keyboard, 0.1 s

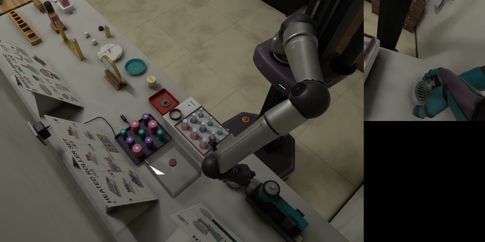R 194 1042 384, 0 100 0, 98 0 20, 73, tips 15 3 125, 24 91 126, 6 91 125, -10 40 66, -22 39 60. Base. Camera 1067, -1 85 53, 100 2 0

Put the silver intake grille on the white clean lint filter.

-
